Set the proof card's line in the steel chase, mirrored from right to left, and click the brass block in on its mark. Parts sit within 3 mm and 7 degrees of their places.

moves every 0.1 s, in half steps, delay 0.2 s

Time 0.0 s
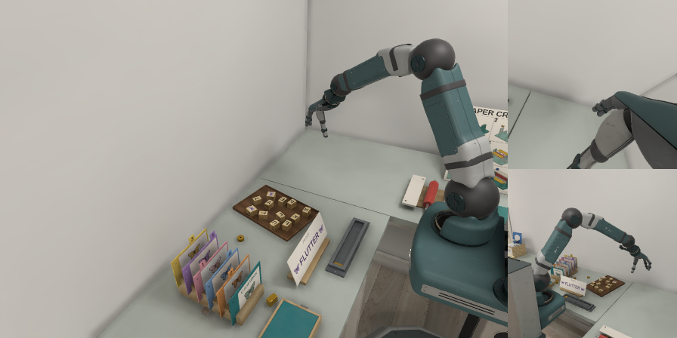C532 R551654559499600500457500590096t515488623i521606624m504606625e602564463

hold
R500498500
R500490500e500490500
R500480500e500480500
R500470500e500470500
R500464500e500464500
R500454500e502458499
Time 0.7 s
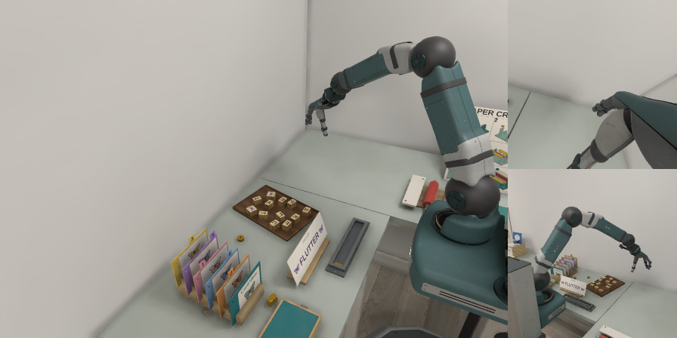C532 R551651559499600500457500590096t515488623i521606624m504606625e602561463

R500446500e501454497
R500448500e501454497
R500456500e500456500
R500458500e500458500
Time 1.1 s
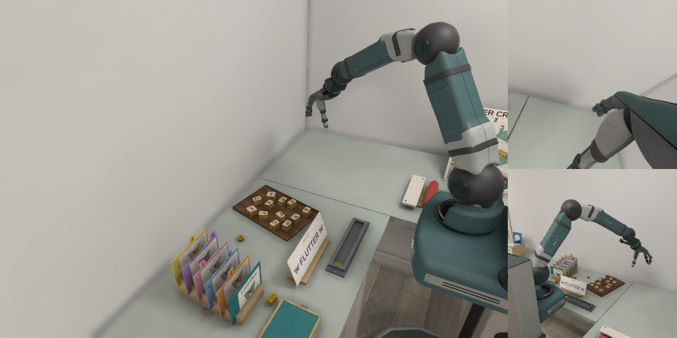C532 R551643559499600500457500590096t515488623i521606624m504606625e603554462

R500460500e500458500
R500458500e500458500
R500458500e500458500
R500458500e500458500
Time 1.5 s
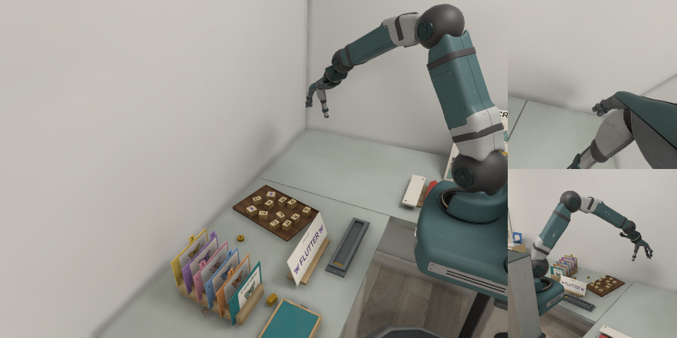C532 R551633559499600500457500590096t515488623i521606624m504606625e603544462

R500460500e500458500
R500458500e500458500
R500460500e500458500
R500456500e500456500
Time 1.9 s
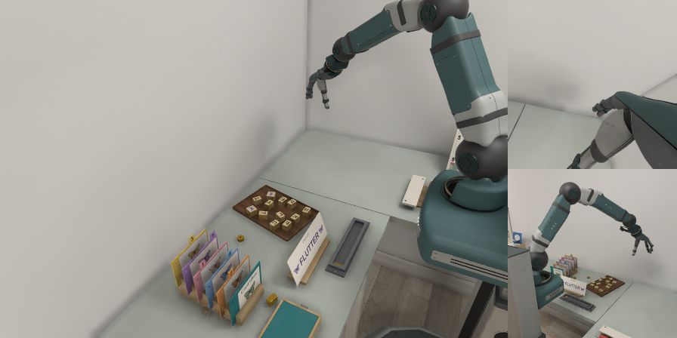C532 R551623559499600500457500590096t515488623i521606624m504606625e603533462

R502456499e500456500
R500456500e500456500
R500458500e500458500
R500458500e500458500
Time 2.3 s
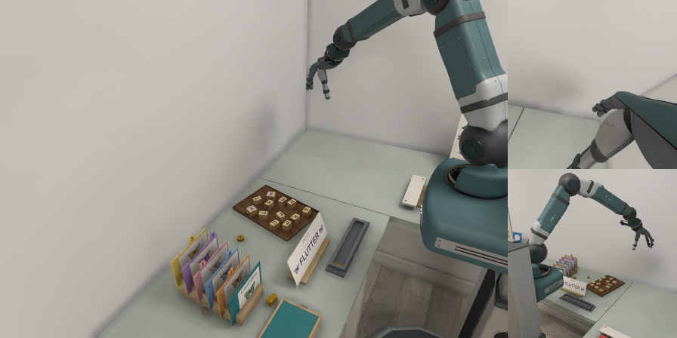C532 R551614559499600500457500590096t515488623i521606624m504606625e603524462

R500458500e500458500
R500458500e500458500
R500458500e500458500
R500458500e500458500
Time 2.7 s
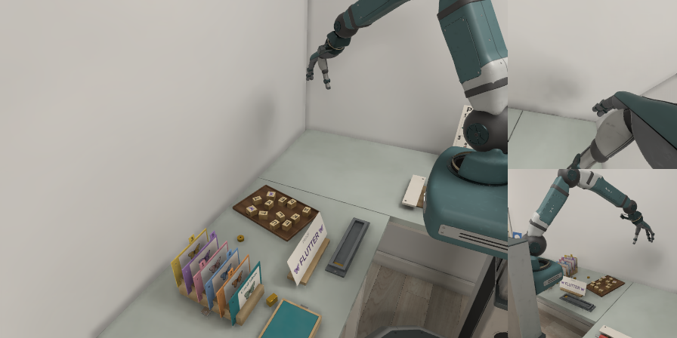C532 R551605559499600500457500590096t515488623i521606624m504606625e603515462

R500460500e500458500
R500460500e500458500
R500466500e499460503
R500474500e498464505
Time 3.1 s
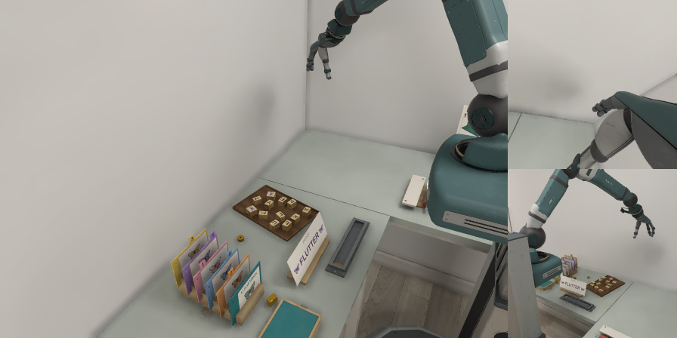C532 R551596559499600500457500590096t515488623i521606624m504606625e603506462

R500484500e499478503
hold
hold
hold
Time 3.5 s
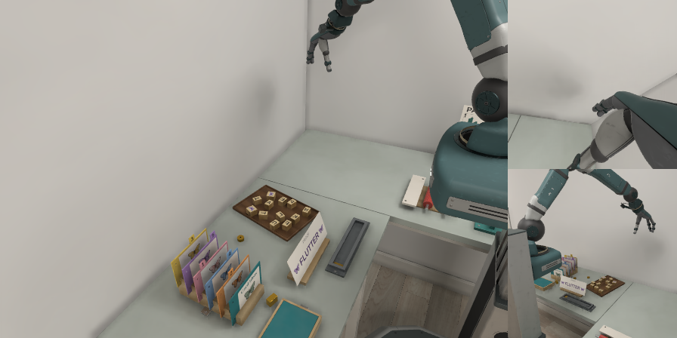C532 R551591559499600500457500590096t515488623i521606624m504606625e602501463

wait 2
Rm500498500
Ri498500500m500481499
Ri496500500m500456485
Ri495500500m501445462
